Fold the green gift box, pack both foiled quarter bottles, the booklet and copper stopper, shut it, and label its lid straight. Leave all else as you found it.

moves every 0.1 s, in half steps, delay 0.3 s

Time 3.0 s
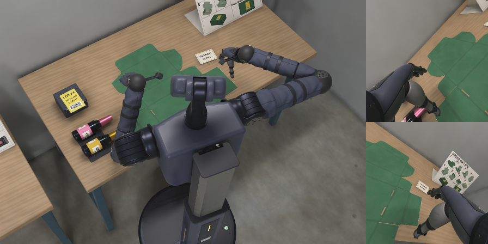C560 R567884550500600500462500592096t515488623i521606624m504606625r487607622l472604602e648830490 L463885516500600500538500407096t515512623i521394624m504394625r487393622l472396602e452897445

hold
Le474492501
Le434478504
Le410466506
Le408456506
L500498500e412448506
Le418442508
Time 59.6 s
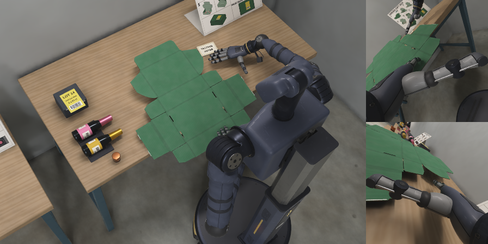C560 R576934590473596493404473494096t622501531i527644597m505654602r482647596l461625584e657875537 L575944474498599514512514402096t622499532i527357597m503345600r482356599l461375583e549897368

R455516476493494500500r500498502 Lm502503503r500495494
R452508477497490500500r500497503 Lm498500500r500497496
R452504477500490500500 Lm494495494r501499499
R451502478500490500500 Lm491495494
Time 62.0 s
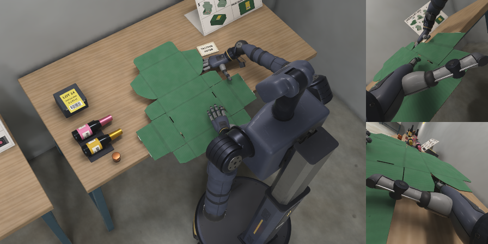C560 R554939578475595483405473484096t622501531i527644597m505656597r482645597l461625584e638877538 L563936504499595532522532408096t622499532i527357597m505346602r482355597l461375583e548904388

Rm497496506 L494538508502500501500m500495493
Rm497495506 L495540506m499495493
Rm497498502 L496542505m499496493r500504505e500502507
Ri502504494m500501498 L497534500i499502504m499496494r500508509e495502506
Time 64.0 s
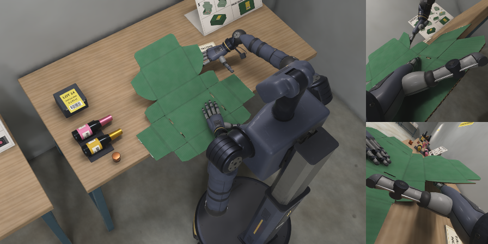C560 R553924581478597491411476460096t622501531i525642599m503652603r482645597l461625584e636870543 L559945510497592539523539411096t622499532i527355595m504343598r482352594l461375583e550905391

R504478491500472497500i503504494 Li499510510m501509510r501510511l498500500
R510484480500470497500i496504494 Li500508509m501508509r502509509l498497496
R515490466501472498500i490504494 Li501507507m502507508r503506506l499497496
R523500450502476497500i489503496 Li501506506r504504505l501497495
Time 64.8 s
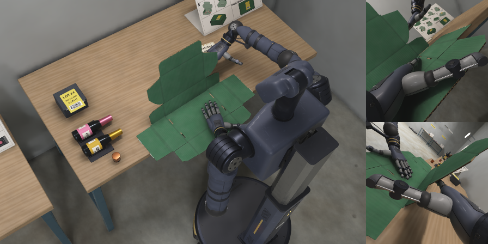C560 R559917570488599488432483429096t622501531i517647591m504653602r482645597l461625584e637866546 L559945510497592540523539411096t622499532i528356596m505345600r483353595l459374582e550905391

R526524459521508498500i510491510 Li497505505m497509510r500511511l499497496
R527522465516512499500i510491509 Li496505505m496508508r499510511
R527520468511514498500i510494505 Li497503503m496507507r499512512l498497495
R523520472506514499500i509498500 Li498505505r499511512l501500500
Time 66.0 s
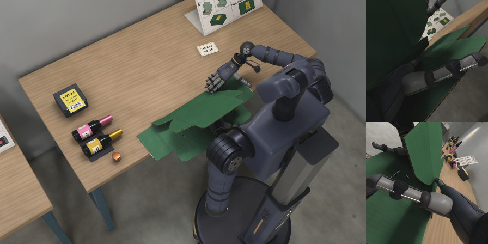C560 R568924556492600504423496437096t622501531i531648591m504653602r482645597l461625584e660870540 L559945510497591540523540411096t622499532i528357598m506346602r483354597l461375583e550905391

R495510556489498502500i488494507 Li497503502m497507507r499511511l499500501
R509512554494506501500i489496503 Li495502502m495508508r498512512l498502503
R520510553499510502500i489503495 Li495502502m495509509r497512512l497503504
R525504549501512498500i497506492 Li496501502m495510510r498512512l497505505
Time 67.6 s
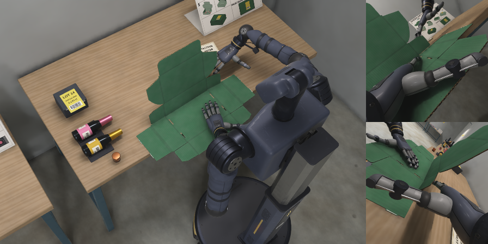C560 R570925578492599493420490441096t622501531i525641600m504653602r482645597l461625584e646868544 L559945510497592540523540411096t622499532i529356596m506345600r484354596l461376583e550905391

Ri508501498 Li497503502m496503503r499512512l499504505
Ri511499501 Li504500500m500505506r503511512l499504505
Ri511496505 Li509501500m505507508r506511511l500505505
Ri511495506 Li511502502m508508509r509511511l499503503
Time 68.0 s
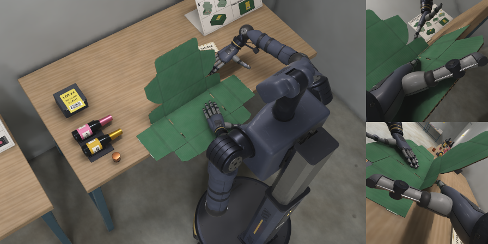C560 R571925578492599493420490441096t622501531i523646593m504653602r482645597l461625584e646868544 L560945510496592540522540411096t622499532i521356596m500345600r478354596l460377585e550905391

Ri506495506 Li511503503m508508509r510510510l498501501
Ri499496505 Li508503503m508509509r509511511
Ri490499502 Li501503504m505508509r506511511l496501500
Ri489502498 Li494503504m501507507r502512512l495498496
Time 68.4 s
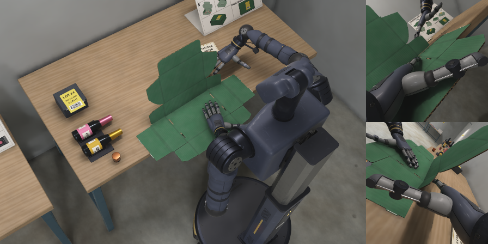C560 R570925578492599493420490441096t622501531i535641599m504653602r482645597l461625584e646868544 L559945510496592540523539411096t622499532i532356596m506345600r484354596l461377585e550905391

Ri489506493 Li488503503m496507507r498512512
Ri491505492 Li489501501m493505505r496512512l499499498
Ri496505493 Li489502501m492508508r495512512l504501502
Ri504502497 Li490502502m493509510r496512512l505502504
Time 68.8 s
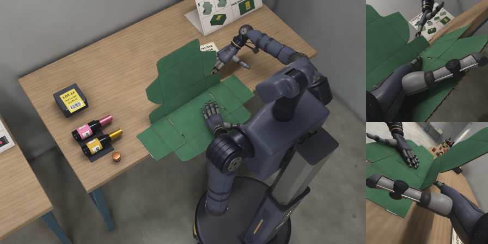C560 R570925578492599493420490441096t622501531i523642599m504653602r482645597l461625584e646868544 L559945510497592540523540411096t622499532i530357597m507345600r484354596l456375581e550905391

Ri511500501 Li494503503m496511511r498512512l504502503
Rt496494520i509498503m500488511r502489511l504494507 Li501503504m499511511r501512512
Rt496503526i505497504m500487512r503488511l506493508 Li509504505m503512512r505511512l502501501
Rt495512528i501498503m499487511r503488511l506494507 Li511504506m506512512r507511511l501503503
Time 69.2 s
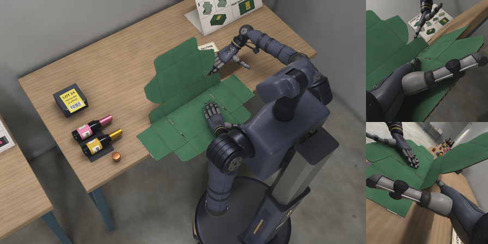C560 R571925578492599493420490441096t622501531i523646593m504653602r482645597l461625584e646868544 L560945510497592540522540411096t622499532i519356596m501345600r479354595l460376584e550905391

Rt493512525m499486510r501487509l502490509 Li511505505m507511511r508511511l500503504
Rt489507523i498494507m499485509r501486509l501490508 Li511505505r507511511l498504505
Rt487503521i497494507m500485508r500486508l501490508 Li507504503m503510510r505511511l496504504
Rt487505517i497491510m500485507r501485507l502489507 Li502502501m500509510r502511511l494504504
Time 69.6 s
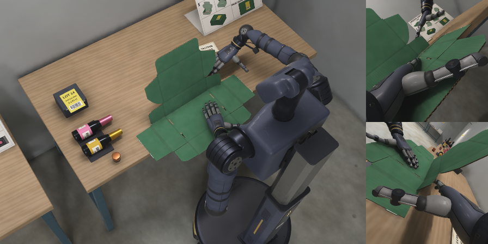C560 R570925578492599493420490441096t616508563i527644596m503637616r485630611l467615594e646868544 L559945510496592540523540411096t622499532i528357598m506346601r484355597l462377585e550905391

Rt488506514i499488511m500484506r501485506l503489506 Li495497496m497508509r499511511l493504503
Rt490504510i500488510m500484505r501485505l503489505 Li489498497m495508509r497511511l493502501
Rt492501508i500487509m500484504r501487503l503490504 L503528492i489498497m494509509r496511511l494498496
Rt494499506i500486508m500488502r501491501l502492503 Li495500500m496508508r498511511l497498496
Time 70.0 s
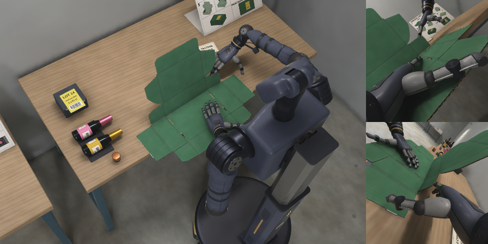C560 R570925578492599493420490441093t599514590i523632609m503614627r486608622l470598605e646868544 L559945510496592540523540411096t622499532i531356596m505346601r483355597l458377586e550905391

Rt495498505i500486507m500491500r500494500 Li502501502m498506507r500511511l501497495
Rt496498504i500486506m500494499r500495500 Li504501502m501507507r502511511l506498498
Rt497499503i499485505m500495499r500495499l500501500 Li504501503m503506507r504511511l506501502
Rt497500502i499485504m501495499r500495499 Li505503504m504504505r506511512l505502504
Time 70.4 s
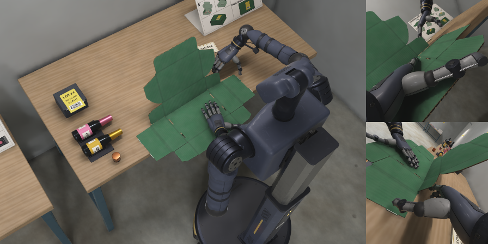C560 R570925578492599493420490441079t591514597i523616619m503599630r487596624l472589609e646868544 L560945510496592540522539411096t622499532i523355595m502345600r480353595l455375582e550905391

R498502503t497500502i499485503m501495499r500496499 Li506505506m505507508r506511512l502502504
Ri499485502m500495498r500495499 Li505506507m504507508r505511512l501502504
Rt497499501i499487501m500496498l500503499 Lm502506506r503511512l500505506
Rt484495510i499493500m500496498 Li500503503m499505506r500511511l497503503
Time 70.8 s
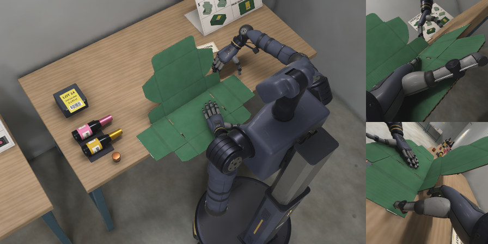C560 R570925578492599493420490441067t588513601i522597624m504593628r487590623l472589609e645868544 L559945510497592540523539411096t622499532i528355595m506344599r484353595l461375583e550905391

Rt481495512m500496498 Li498497495m496506506r497511511l494501500
Rt482496511 Li496496494m494508508r495510510l493501499
Rt484498508 Li496496494m494508508r496511511l494501499
R499500502t483498507 L500518493i497496494m496510510l497501500
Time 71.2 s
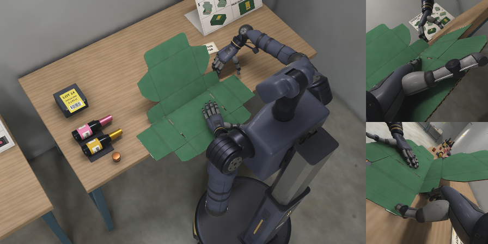C560 R570925578492599493420490441062t574509610i521585625m504587626r487587622l473588610e645868544 L559945510497592540523540411096t622499532i528356597m505345600r483354596l460376584e550905391

Rt483499506 L498500493i499496494m498510511r500512512l503502503
Rt483499505 L499478492485500494500i502496494m501510510r503511512l508502505
Rt483500504 L501462486481498496500i503499498m504509509r505510510l507500502
Rt482500503 L503450480477498498500i503500500m506504504r506505505l503499500e482502517
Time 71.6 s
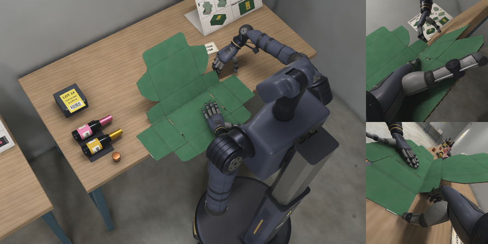C560 R570925579492599493420490441064t553506620i521585625m504585625r487587622l473588609e645868544 L560944510497592538522538410096t622499532i524354594m502347602r480355598l456377584e549905391

Rt482501502 L505440476474498498500m505497498r505496496l500498497e488504526
Rt482502501 L506442475473500500500i501499499m500493494r500492492l499497496e494504531
Rt485502500 L506452479476500502500m498494493r497493492e486502535
L504466485483500502500i500500499r496496495e479502532
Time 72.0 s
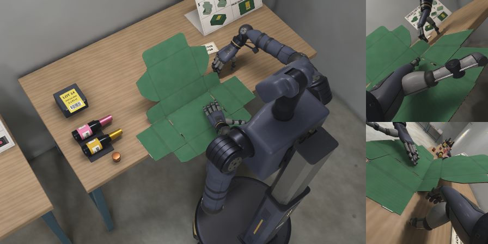C560 R570925579492599493420490441064t530506624i521585625m504585625r487587622l473588609e645868545 L560934506498597524524524406096t622499532i527354595m507353609r486363606l462377586e546906394

Rl499504499 L502482491i500501501e486502519
Re503494502 Li500502503m499499499e495500506
Rl499503499 L500500500498500499500i500502503
Rl500499500
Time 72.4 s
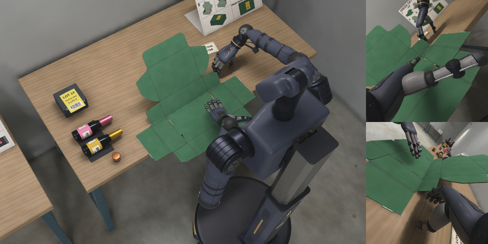C560 R570925579492599493420490441062t516508624i521585625m504585625r487587622l473589609e645868545 L561926502497599512524512404096t622499532i527354594m505348602r483356598l462375584e543906400

Rl500499500 Li500501500
R495502504t499501500i500499500m500499500r500498500l500499500 L494500501500504500500t493509526i496518517m500537522r505536524l507513514
R486506512501498498500l500499500 L482496504500512500500t474517555i494534526m500545523l510517517
R480508520502498497500 L467494507497520500500t447518572r504530517l508515514
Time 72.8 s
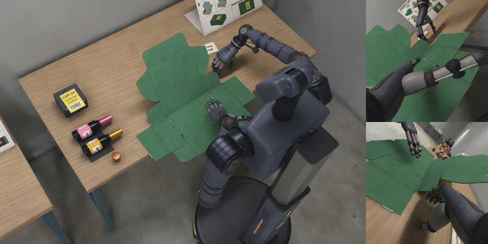C560 R570925579492599493420490441062t516508624i521585625m504585625r487587622l473588610e646867545 L561926502497599511524512404096t622499532i527357597m504347602r482355597l462375584e543906400

R477508520504498495500l499502499 L454492511497528500500t419508563m500516504r501511504
R481506518 L448490513497534500500t422497538i499509504l502504503
R491504508501498498500 L445488513496534499500
L445488513497534498500
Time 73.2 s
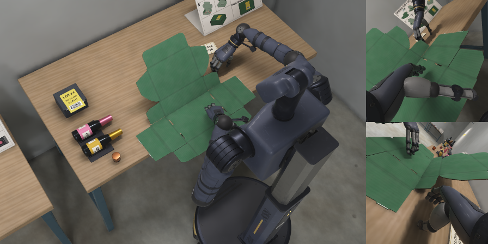C560 R567926582494600495421492440061t515509624i521585625m504585625r487585622l473584611e638866546 L555925503498599510509510401096t570519607i521391623m504391625r487392621l470393600e532905402

R502500501 L446488515498536499500t490497501
L448488513497536500500
L445488513496534499500
L446490512496534499500t499500500
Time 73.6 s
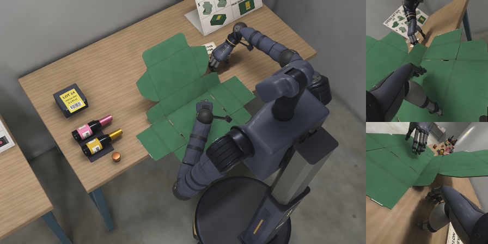C560 R566927584495600495421493439060t515509624i521585625m504585625r487585622l473584611e635865546 L543922506501600508482508402096t519513623i521394624m504393626r487393621l472395602e513898406

L449496511496536499500
L454502511497534500500
L461512508497532500500
L470522507496530502500
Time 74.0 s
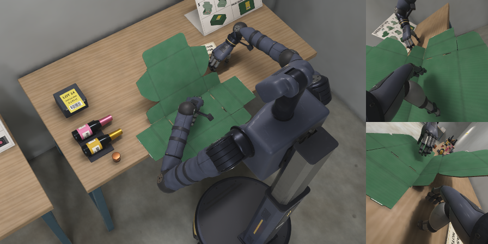C560 R565927584495600495421493439060t515509624i521585625m504585625r487585622l473584611e635865546 L531921509502600504456505410096t515512623i521394624m504393626r487393621l472395602e499889411

L476530505496526502500
L483536502496520502500
L490538500499510502500
L497530500500504500500
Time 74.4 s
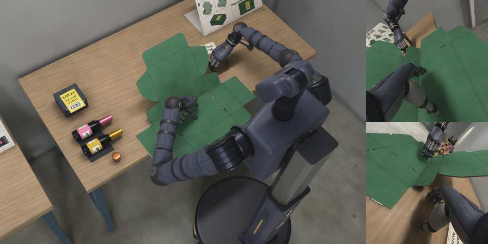C560 R565927584495600495421493439060t515509624i521585625m504585625r487585622l473584611e635865546 L523925511501600501437502423096t515513623i521394624m504393626r487393621l472395602e494885416

L500522497m499500500
L500520497
R498502503500500500500 Lm499500501
R499502502
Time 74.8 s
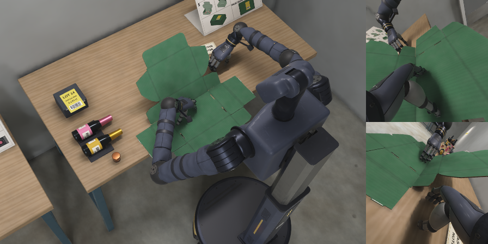C560 R566926583495600495421493439060t515509624i521585625m504585625r487585622l473584611e635865546 L522929511502600503433503426096t515513623i521394624m504394625r487393621l472395602e495885416

Lt500498501
hold
R492504497
R479508482500502500500 Lt500498501
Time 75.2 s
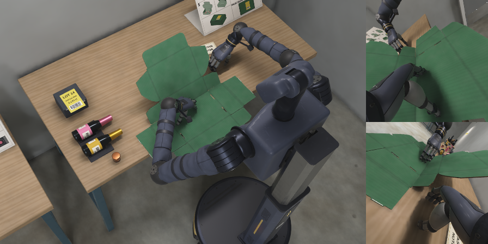C560 R566926583495600496421493439060t515509624i521585625m504585625r487585622l473584611e635865546 L522929511502600503433503426096t515513623i521394624m504394625r487393621l472395602e495885416

R478502466499504502500 Lm499499502
R508484456495504506500 Lt500497501
R536468452492502511500
R544464448492500511500i501500500
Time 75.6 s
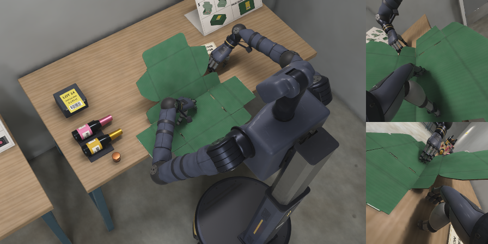C560 R562927579494600495420492440060t515509624i521585625m504585625r487585622l473584611e637867545 L522929511502600503432503426096t515513623i521394624m504394625r487393621l472395602e495885416

R533462443490500510500 Lt500497501m498499501
R514464435491500508500e561496489 Lm498499501
R496480429494498505500
R484508428
